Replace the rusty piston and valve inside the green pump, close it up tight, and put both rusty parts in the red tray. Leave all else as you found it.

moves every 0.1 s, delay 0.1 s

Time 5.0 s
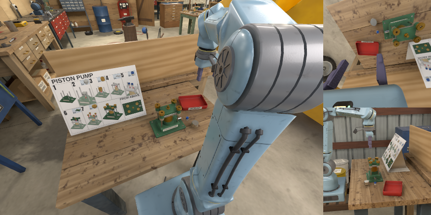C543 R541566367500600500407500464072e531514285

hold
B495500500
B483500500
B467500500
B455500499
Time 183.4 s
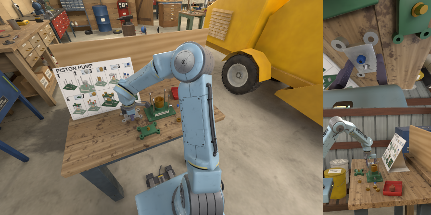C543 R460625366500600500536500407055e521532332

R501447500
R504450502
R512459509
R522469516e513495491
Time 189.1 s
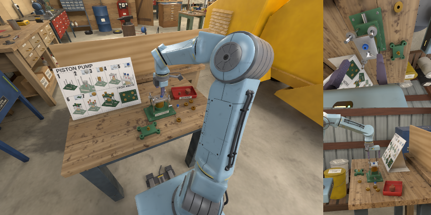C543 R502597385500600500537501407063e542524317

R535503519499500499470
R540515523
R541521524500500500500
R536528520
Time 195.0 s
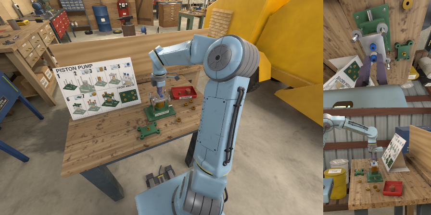C543 R498603389500600500537500407015e541527324

R494512497
R498509499
R500508500
R500508500
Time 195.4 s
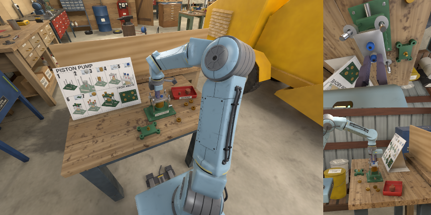C543 R496608388500600500537500407015e540528326

R500505500
hold
hold
R500502500500500500511
hold
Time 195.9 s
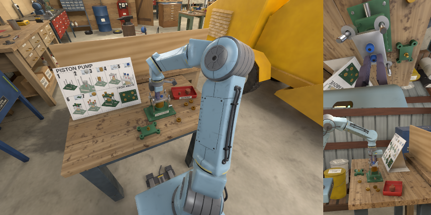C543 R496609388500600500537500407015e540528326

hold
hold
R501497500
R501490498
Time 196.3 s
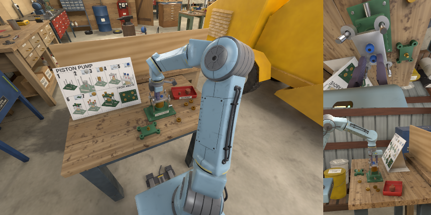C543 R496609388500600500537500407026e540528326

R500478497
R499467496
R498469489500500500540e499490482
R495482477500500500540
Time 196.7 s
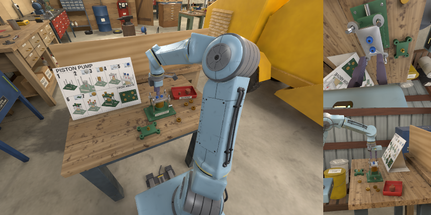C543 R495599387500600500536500407026e539526322

R492497465500500500540
R489507456500500500531
R489513451
R489515450
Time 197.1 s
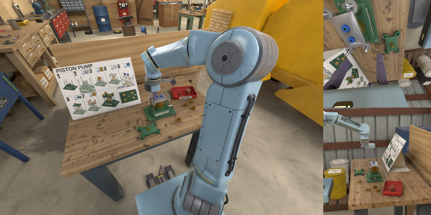C543 R491598371500600501537501407070e537520310

R489519451
R490526456
R492535466
R495542479
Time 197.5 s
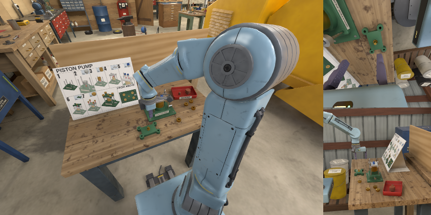C543 R486608350500600501537501407070e531516295

R498540489
R499529495
R499517499
R500509501
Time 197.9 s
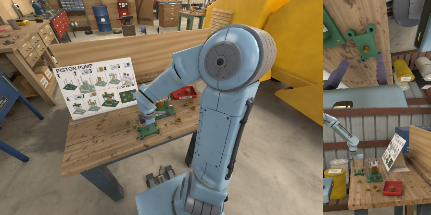C543 R485623346500600500537500407070e531518304

R500504501
R500501500
hold
hold
R500508500
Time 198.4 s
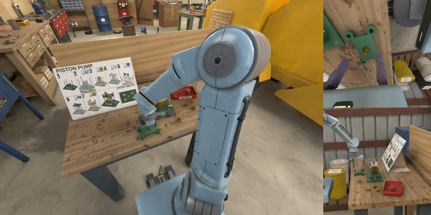C543 R485625346500600500537500407070e531519306

R500517500
R500526500
R500529500
R499522502
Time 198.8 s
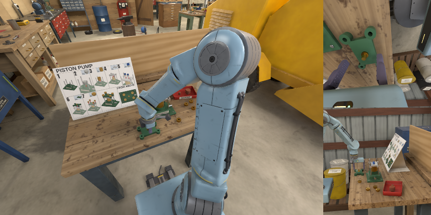C543 R485631346500600500536500407070e530521312

R498511503
R499504502
hold
R500500500
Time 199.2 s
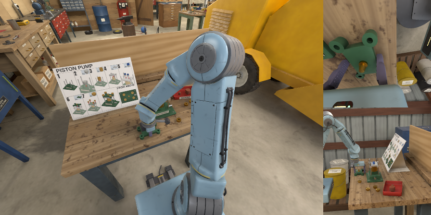C543 R485638347500600500536500407070e529524318

R500500500500500500472
hold
hold
hold
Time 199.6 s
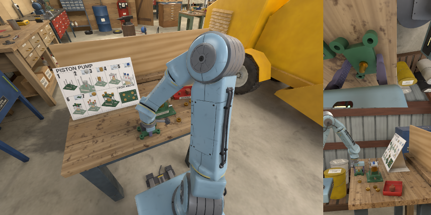C543 R485638347500600500536500407056e529524318

hold
hold
hold
hold
R500492500
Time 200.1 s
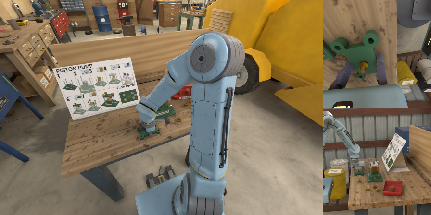C543 R485638347500600500536500407055e529524318

R500482500
R500468500e510489476
R500457500
R500450500
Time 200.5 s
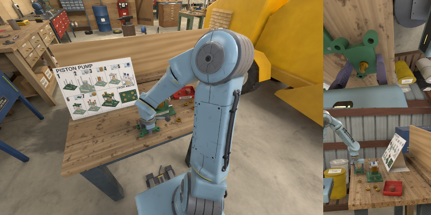C543 R485630347500600500537500407055e531521312

R499448500
R500448501
R501449504
R504459515
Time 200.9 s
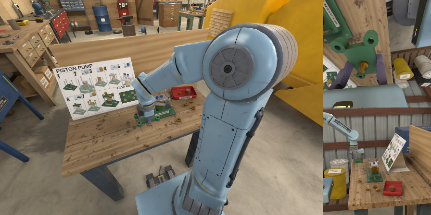C543 R485608347500600500537500407055e529515292

R507469528
R511482541
R513493547
R514498551
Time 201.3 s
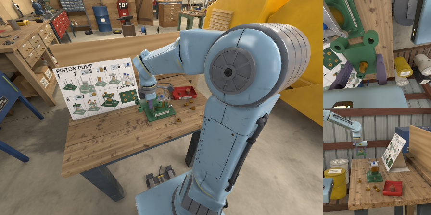C543 R487594355500600500536500407055e531515294

R514499551
R513499548
R513499546
R510499535e508515529
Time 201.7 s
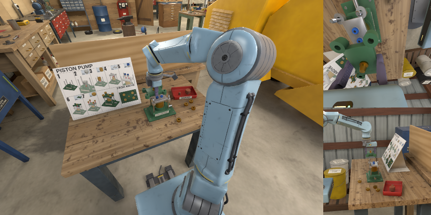C543 R494594377500600500536500407055e539522314

R506499521
R502501510
R500503503
R500503500
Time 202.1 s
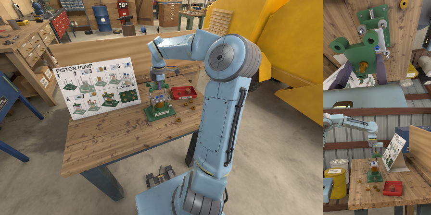C543 R498594390500600500536500407055e541527323

R500502499
hold
R500500500
R500500500
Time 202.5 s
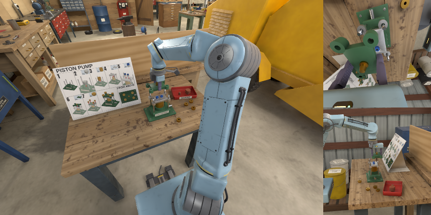C543 R498595390500600500536500407055e541527323

hold
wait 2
R502502496
R504506491
R506509487
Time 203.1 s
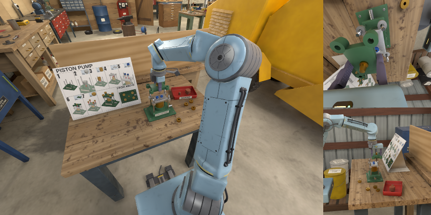C543 R499596389500600500536500407055e541527323

R507510487
R504510491
R501509497
R500507500
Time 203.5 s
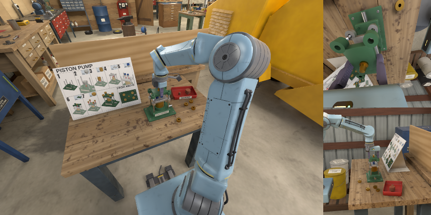C543 R500600385500600500536500407055e542525319

R500505500
R500503500
hold
hold
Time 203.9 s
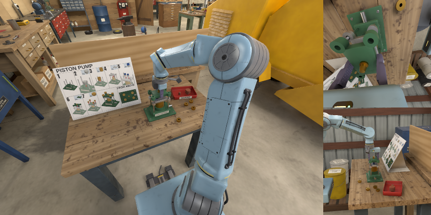C543 R500603385500600500536500407055e543525320

hold
R500503500
R500508500
R500511500
R500512500
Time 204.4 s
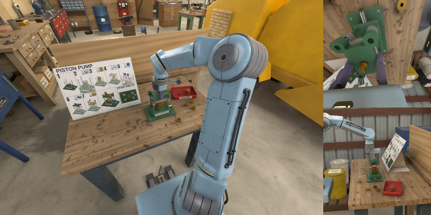C543 R500606385500600500536500407055e543526321

R500509500
R500506500
hold
hold
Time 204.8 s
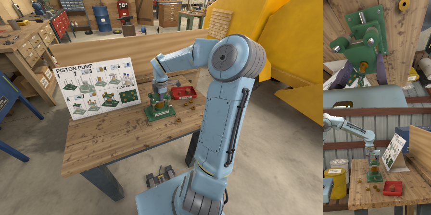C543 R500609385500600500536500407055e543527322

R500503500500500500515
hold
hold
hold
R500499499
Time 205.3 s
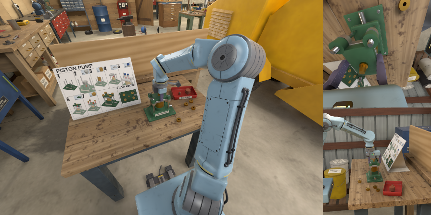C543 R500609385500600501536500407070e543527322

R501494498
R501486498
R501471498
R502461498500499500468
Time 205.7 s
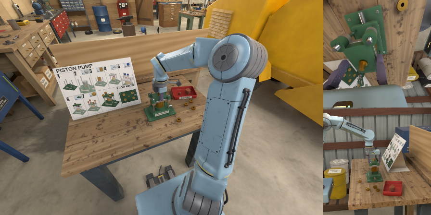C543 R501608384500600500536500407070e543526320

R507464495499495500500
R515473492499491500500
R527487487500485499500e509492476
R536502481500480499500
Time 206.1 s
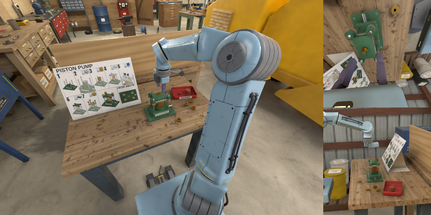C543 R504592382500600500543500410043e542522312

R541512479499477500500
R541516478499476500500
R537525481500479500500
R529535485500484500500
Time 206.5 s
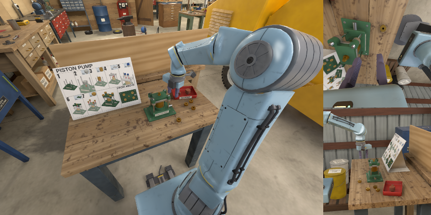C543 R519594374500600500567500426038e546518299

R518544491499490500500
R508548496500495500500
R503549499
R501545499
